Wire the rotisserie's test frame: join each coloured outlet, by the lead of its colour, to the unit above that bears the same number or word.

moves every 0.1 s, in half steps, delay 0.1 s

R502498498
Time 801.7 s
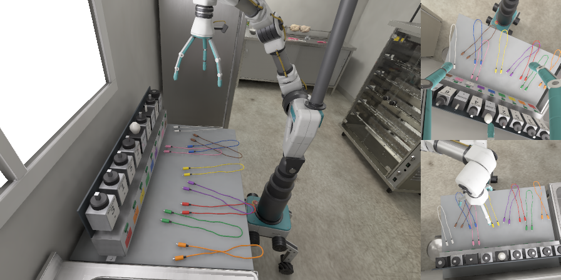C538 R494581452500600500484500401175t500404700i583548700m417548700e564541502

B499503501
B498511503
B496522505
B494534508
R502500480 B491544510
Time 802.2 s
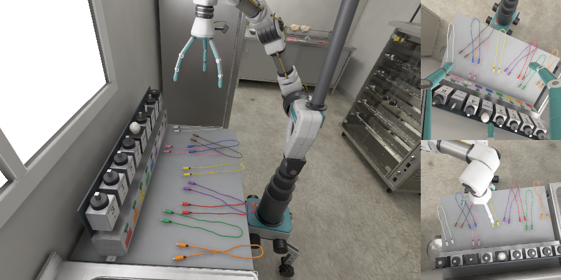C538 R494581446500600499485499401175t500404700i583548700m417548700e563541496

B490552512
B489558514
B488562515
B487563516
B486564516
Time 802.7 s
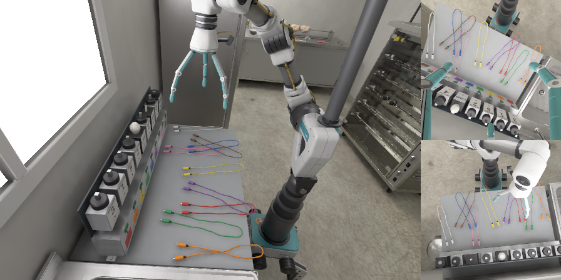C538 R496581406501600500490500400175t500404700i583548700m417548700e563542462

B487562516
B488559515
B489554514
B490548512
B493539509
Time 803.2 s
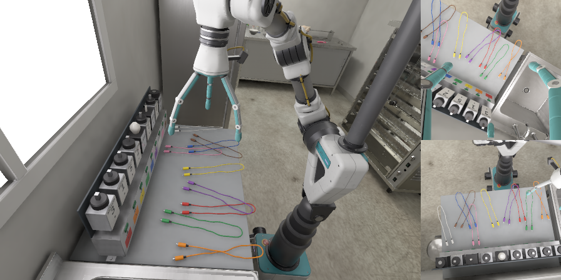C538 R502581366501600500496500400175t500404700i583548700m417548700e565541427

B495529507
B496518505
hold
hold
hold
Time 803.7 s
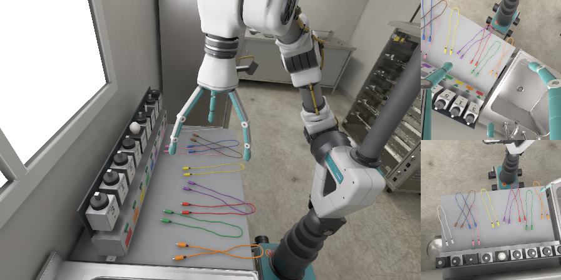C538 R504581352500600500498500400175t500404700i583548700m417548700e567541413

hold
hold
hold
hold
hold
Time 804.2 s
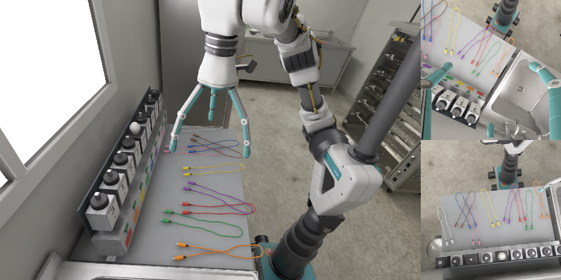C538 R504581354501600500498500400175t500404700i583548700m417548700e566541412

hold
hold
Rt500504499i497498499m503498499
Rt500512502i488493503m512493503
Rt500527506i476486506m524486506
Rt500527505i476486505m524486505
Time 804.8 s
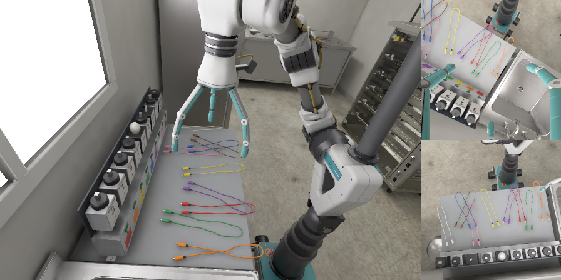C538 R504581354501600500498500400160t500413701i575543701m425543701e566541412

Rt500527503i476486503m524486503
Rt500526501i476486501m524486501
Rt500523500i476486500m524486500
Rt500517498i477487498m523487498
Rt500511497i477487496m523487496
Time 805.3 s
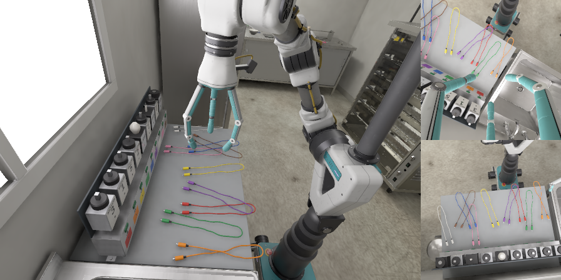C538 R504581354501600500498500400066t500459705i533519705m467519705e566541412

Rt500509496i480489495m520489495
Rt500509496i487493496m513493496
hold
hold
hold
R504498496
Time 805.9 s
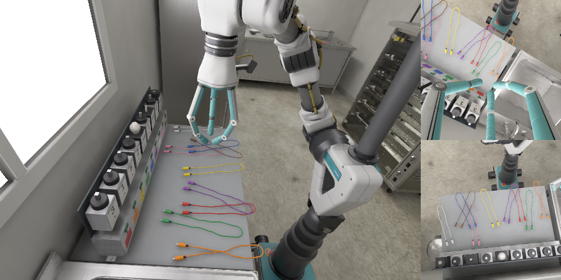C538 R504581354501600500498500400020t500473700i510506700m490506700e566541412

R505498493
hold
hold
hold
R502516504e490504521
R499538510500498502500e480508551
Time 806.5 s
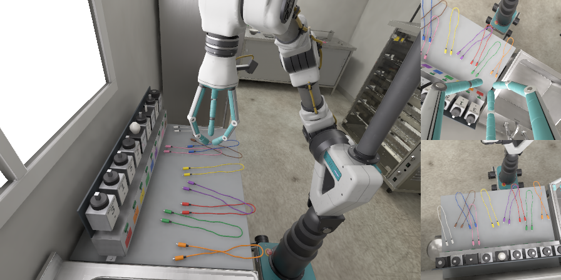C538 R504581353501600500498500400020t500473700i510506700m490506700e567541412

R495574523499496506500e466514588
R492600533499496508500
R493618541499496508500
R493620547499494508500e485514594
R495608561499494510500e495512597
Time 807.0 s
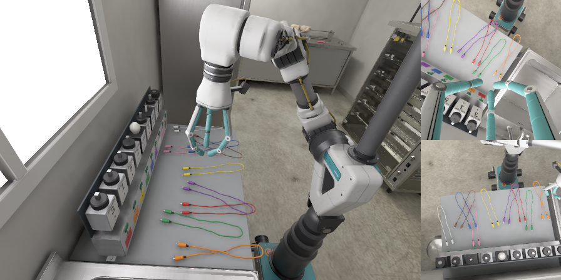C538 R502597359497600499500499400020t500474700i510506700m490506700e561543429

R497592581499494510500e505510602
R501574600499496510500e515514613
R503562614499496508500e521516618
R504556622499496508500e528522620
R502554625499494508500e532528619
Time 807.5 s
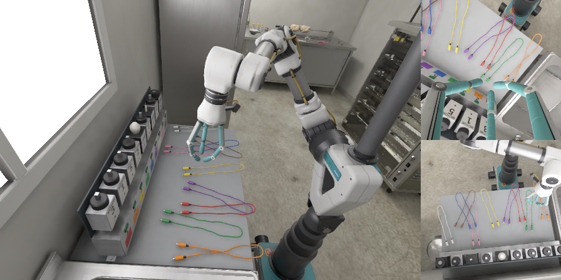C538 R500618377489599498504499400020t500474700i510506700m490506700e563545452

R502554625499494510500e533534617
R502554625499494510500e537540615
R504552622501494508500e537550613
R504552622501494508500e532576621
R502552623501496508500
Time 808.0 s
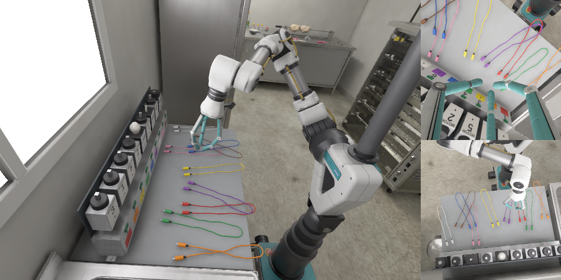C538 R500630405482598496508497400020t500474700i510506700m490506700e571553478

R502554625499496510500
R502554623499496510500e550594607
R504552622501494510500e552604601
R502554623501494508500
R500554623501496510500
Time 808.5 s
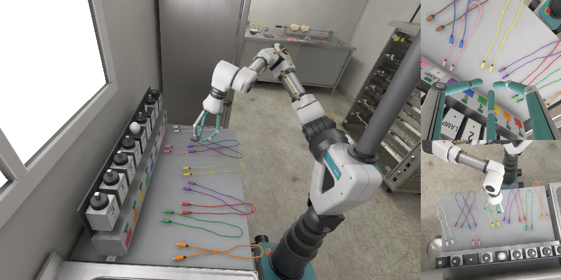C538 R499642433476597494512497401020t500474700i510506700m490506700e580572503

R501562615501496510500
R499572601501496510500
R495594579501496508500
R493610561499494510500
R491620547499494510500e533592528
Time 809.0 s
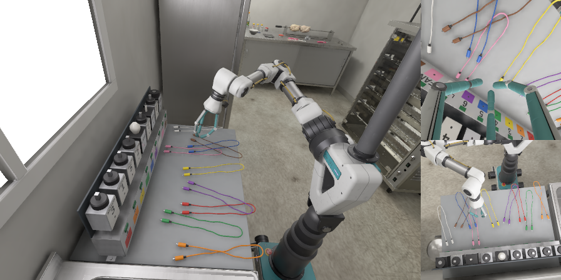C538 R497657458470595493516498401020t500474700i510506700m490506700e593594518

R493618541499496510500e531584523
R493598531501498508500
R495570523501498506500
R499538510500498504500
hold
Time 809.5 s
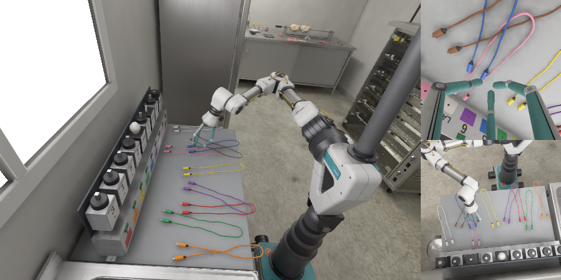C538 R495681467464593491519498402020t500474700i510506700m490506700e598608522

hold
R502498498
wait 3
R500496498
hold
hold
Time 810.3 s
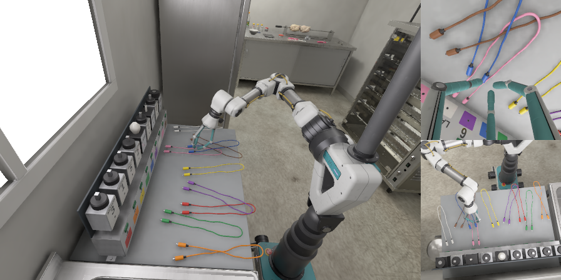C538 R495683467464593491520498402020t500474700i510506700m490506700e599610522

R502496498
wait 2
R503518510
R506538521
R506550521
R503544510
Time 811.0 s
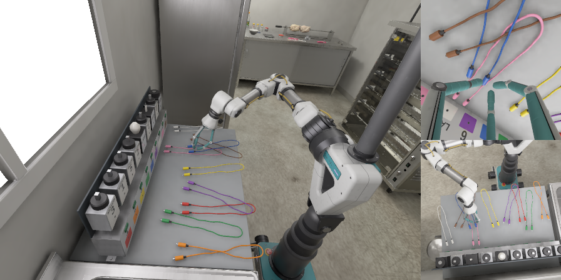C538 R495686469464593491520498402020t500474700i510506700m490506700e599611523

R502534500
R503524494
R501512492
R497504488
R493500489
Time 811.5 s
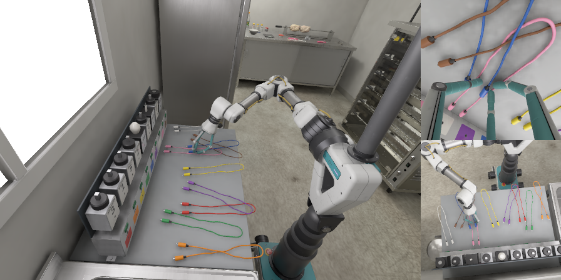C538 R495694470464593491520498402020t500474700i510506700m490506700e600613523

R493502489
hold
hold
Ri502501501
Ri503501502
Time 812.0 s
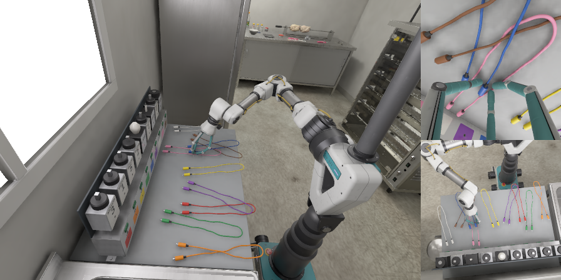C538 R494694469464593491520498402019t500474700i508505699m490506700e597612522

Ri504502502
Rt500503500i499499501m503498500
Rt500505500i496498500m505497500
R502500500t500505500
Rt500505500i496498500m505497500
Rt500505500i496498501m505497500
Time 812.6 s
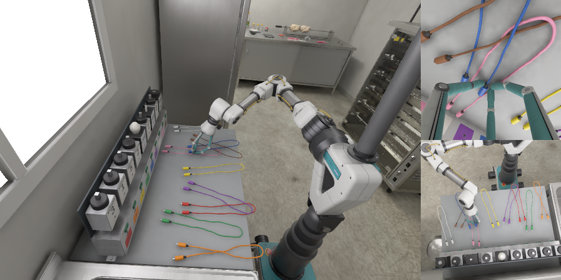C538 R494694469464593491520498402010t500479700i505503699m494503700e597612522

Rt500505500m506497499
Rt500505500i495497500m507496499
Rt500503499i495497498m507497497
Rt500507497i489494495m513493494
Rt500512496i484491492m518490491
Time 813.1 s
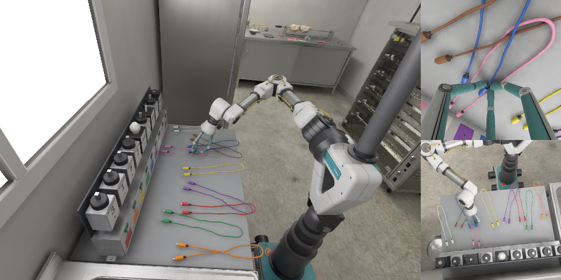C538 R494694469464593491520498402005t500483700i504501700m495503701e598612522

Rt500509498i487494495m515492494
hold
hold
Ri487494494m515491493
Rt500509497i485493493m517490492
Rt500511497i484492493m518490492
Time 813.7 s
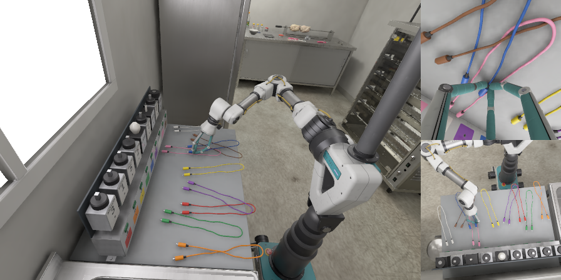C538 R494694469464593491520498402003t500485699i503500700m495502701e598612522

Rt500507498i489495495m514492494
hold
R504496500
R508480499
R510460499
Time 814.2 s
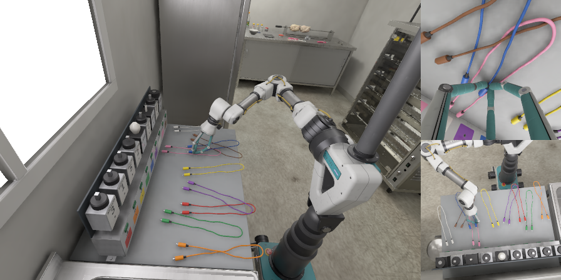C538 R494694469464593491520498402003t500485699i503500700m495502701e598612522

R512444497
R514444496
R509458495
hold
R502492498
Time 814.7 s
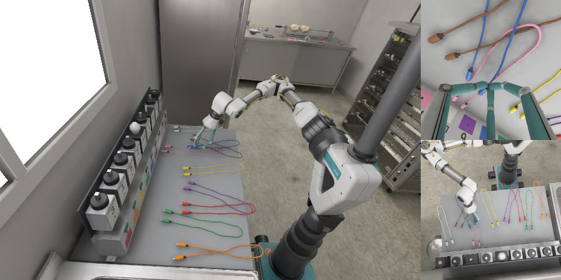C538 R496685469463593491520498402003t500485699i503500700m496502701e601612523

hold
hold
R490490485
R478480466500504502500
R457470438500510502500
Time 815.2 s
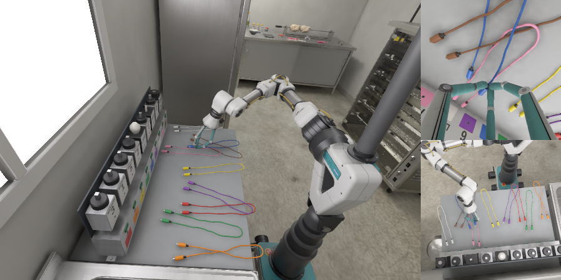C538 R496684468464593491520498402003t500485699i503500700m496502701e600611523

R444468414500514502500
R436474393500516502500
R434486383500516502500
R434498379500516504500
R432506383500516504500e383472423
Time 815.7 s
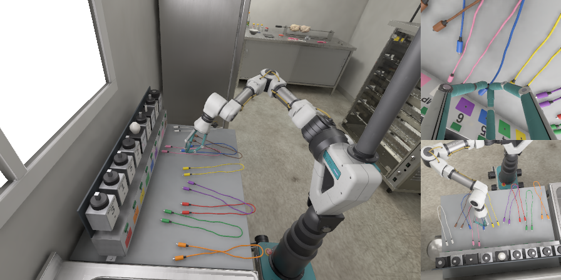C538 R483679451462592495510499401003t500485699i503500700m496502701e579602514

R428520397498514502500e395482425
R426526418498512502500e407494428
R438528449498508502500e438506449
R455524473
R477512491500502502500
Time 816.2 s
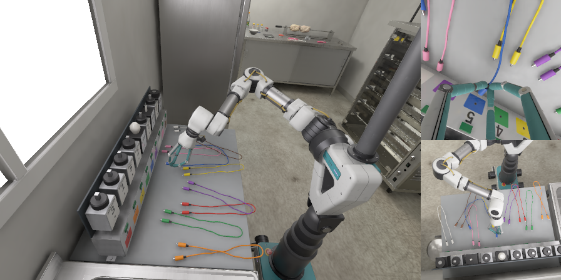C538 R468684430461592499500499400003t500485699i503500700m496502701e557598498

R492504497
hold
hold
hold
R484502500501492506500
R468504500499486512500
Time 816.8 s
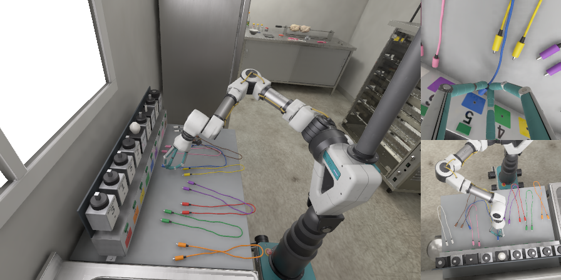C538 R464686429460592499499499400003t500485699i503500700m496502701e554599496

R460504501
R464502500501492506500
R472498497
R477496497
R484496498
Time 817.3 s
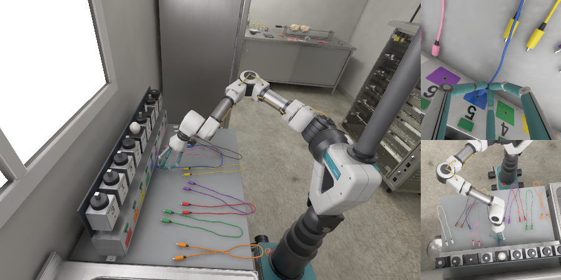C538 R457687429456590496506499400003t500485699i503500700m496502701e553602495

R486496500
R486496498i488495495
R484496498
R486498498
hold
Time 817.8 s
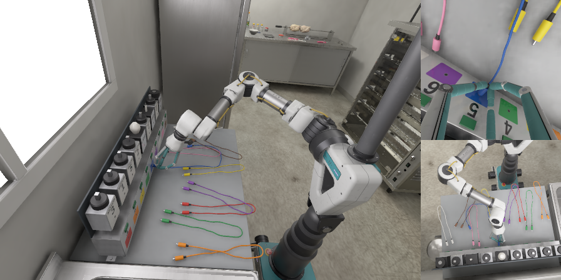C538 R454687429456590496506499400003t500485699i504500700m496502701e551602493

hold
R492492497
R492492497
R486490498
R482494498500500502500
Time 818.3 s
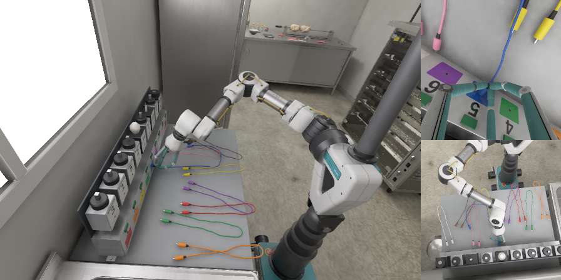C538 R453686429456590496506499400003t500485699i504501700m497502701e551602493

R482494498
R486494498
R492496497t500508498i485494494m513491494
R496496496t500509497i484493493m515490493e504496504
R498498496t500510497i482492493m516490492
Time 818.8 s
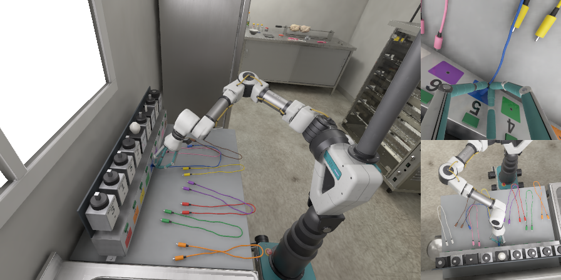C538 R452686429456590497506499400003t500486699i505501700m497503701e550602492

Rt500511497i481492492m517489492
Rt500512496i480491491m519488490
R496496496
hold
Rm518489491
R500496496t500511497i481492492
R506498495
hold
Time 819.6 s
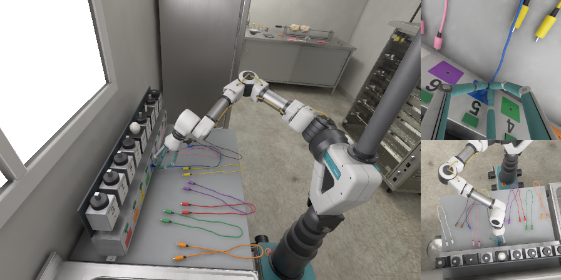C538 R452686429456590497506499400002t500486698i505500700m497502700e550601492

Rt500506499i487495495m512493495
R504498498
Rt500507498
hold
Rt500497499i502504499m497502499
Rt500498499
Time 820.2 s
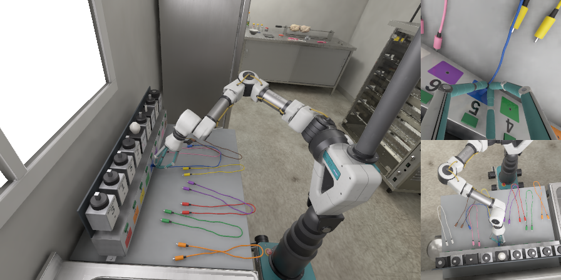C538 R453686429455589496506499400003t500485699i504500700m497502701e551601493

Rt500497499
Rt500496500i504503500m497502499
Rt500494501i503502500m497502500
Rt500493501
hold
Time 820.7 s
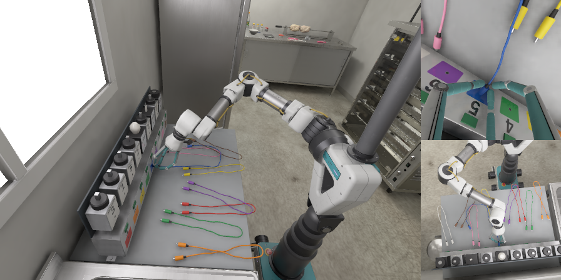C538 R453686429455589496506499400016t500477699i509505699m491505700e551601493

hold
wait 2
R508488497
R515476494
R531460486
R545452475500502498500
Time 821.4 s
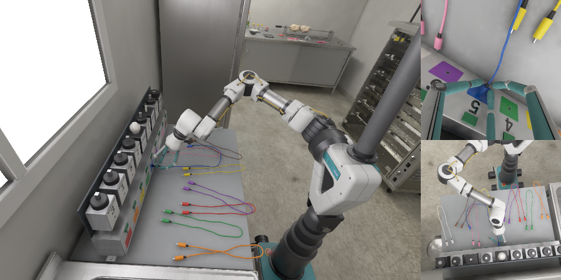C538 R454685429455589496506499400018t500474699i509505699m491505700e552600493

R563462455
R573478435500504496500e499482492
R577496417500504496500e485484478
R574502403499506494500e472486463
R567504396499506494500e462486450
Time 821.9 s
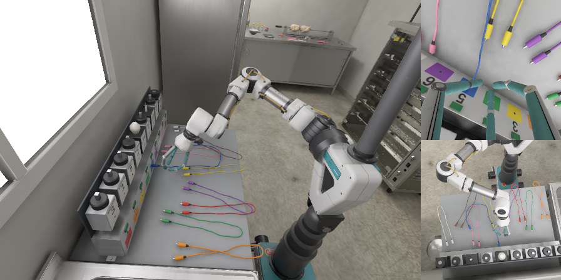C538 R466678419456590497504499400018t500474699i509505699m491505700e553596493

R562504392499506494500e457488440
R560502391500506496500e457486438
R566504392500506496500e456492431
R569508400500506496500e461492436
R572514411499504494500
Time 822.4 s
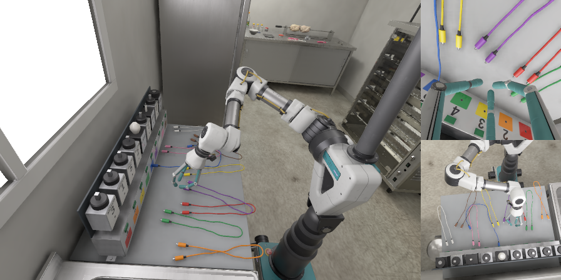C538 R481680396459591499499498400018t500474699i509505699m491505700e543593480

R561514433500504496500
R547512452500502496500
R527506473
hold
hold
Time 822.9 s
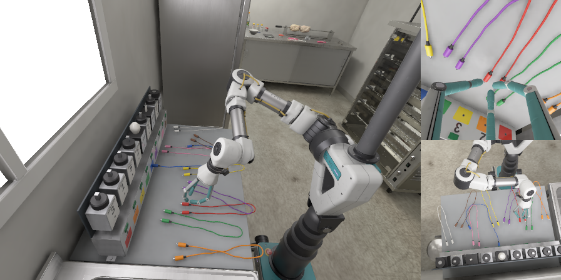C538 R493683382462593500496498400018t500474699i509505699m491505700e538592469

hold
R500522500
R498546502
R498558502
R498552500e492530499
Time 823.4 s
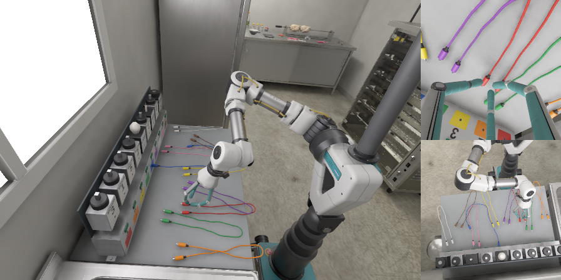C538 R493688382462593500496498400018t500474699i509505699m491505700e537594469

R500538498
R502528498
R502516498
Ri501501501
Ri503501502
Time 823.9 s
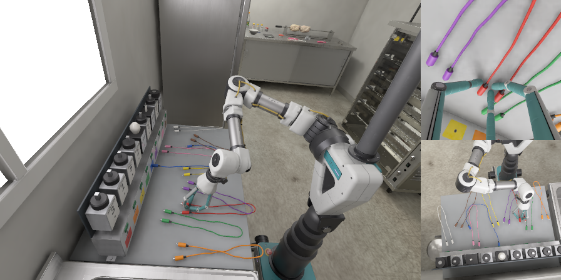C538 R493695382462593499497498400017t500474699i507504698m491505700e535599468

Rt500499501i505501502
Ri506502502
Rt500502501i501500502m503498500
R502504500t500505500i499499501m505497499
Rm505497500
R502504500t500506500i498498501m504498500
R502504500t500505500i498498501
Rt500505500i498498501
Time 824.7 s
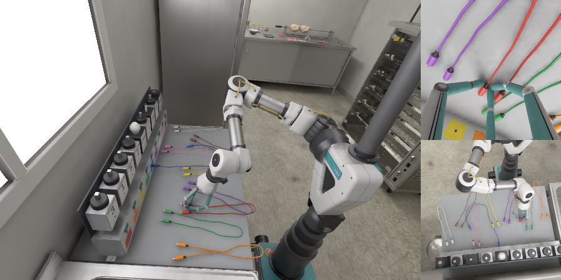C538 R493695382462593500497498400010t500478699i505504699m494502700e535599468

Rt500505500i498498500
R502504500t500502499i498498499m506498498
Rt500506498i492495496m511494495
Rt500510497i487492494m516491493
R502500500500502500500t500510497m517491492
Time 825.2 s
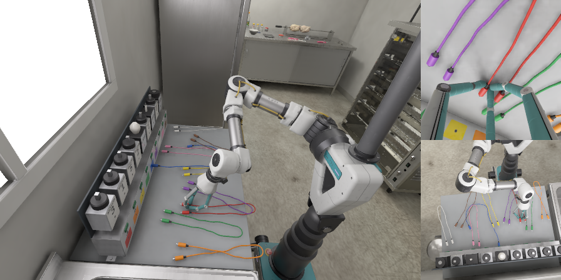C538 R493695383462593500497498400006t500482699i503502699m494502700e535599468

R500488502500504500500
R499468506500506500500t500509497
R494438515500508500500t500507498i490496496m515492494
R493416525500512500500t500505499i492497497m512493495
R489414546500514500500e535452538
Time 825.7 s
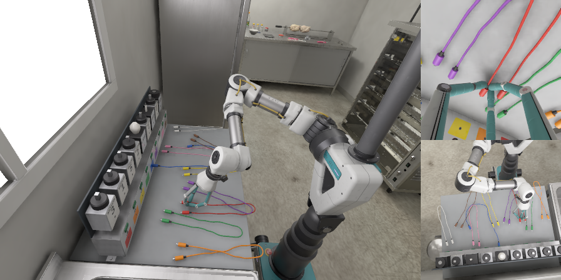C538 R492691384462593501493498400003t500484698i503499698m495503700e536597469

R487424566502516500500
R486438586502516500500t500506498
R487450596502516500500
R483470595500516500500
R477490583500516500500e536506550
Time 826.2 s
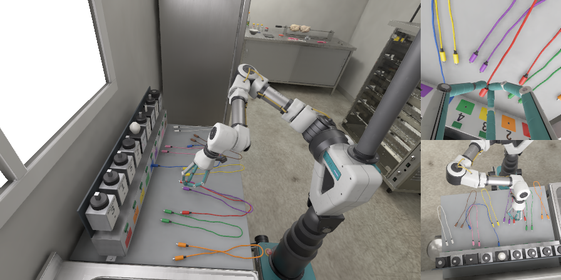C538 R489675399463593505482498402004t500484699i503499698m495503700e545589480

R465528562500516500500e513522527
R456558541502516500500e490534503
R452580524502516500500e475546491
R453584515502514500500e474546485
R461574512500510502500e479542488
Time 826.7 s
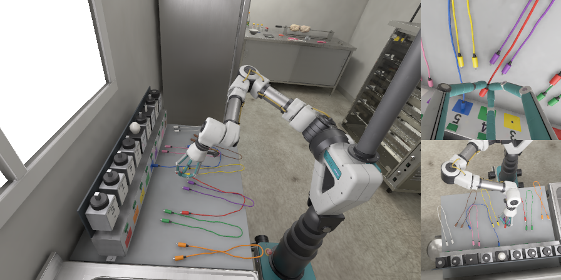C538 R481682413464593510470499405004t500484699i503499698m495503700e547594486

R471556509500506502500
R485540506
R490522503
R498510500
R502502498
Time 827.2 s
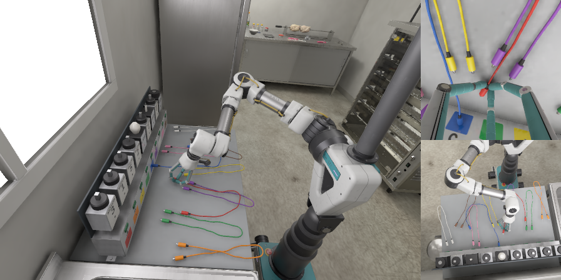C538 R474694416464593512466499406004t500484699i503499698m495503700e544600483

hold
hold
hold
Rt500496500i503504501m497502500
Rt500497499m497502499
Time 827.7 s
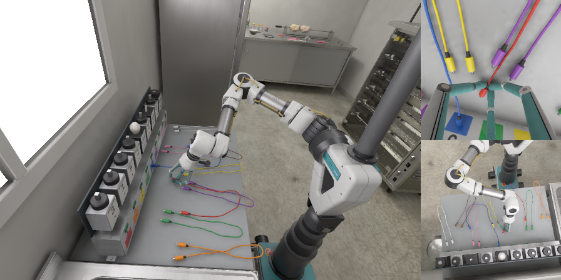C538 R474695416464593512466499406004t500484699i503499698m495503700e544601483

Ri504504501
Rt500496500i504505501m498501499
Rt500494501i504505501
Ri505506502
Ri507505502
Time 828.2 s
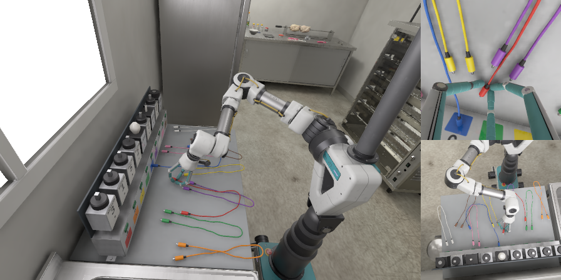C538 R474695416464593512466499406013t500477698i504503698m491505699e544601483

Rt500498500
Rt500499500i508502502
Ri509500502
Ri510499502
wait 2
R504484498i507500502
R506464495i506500502
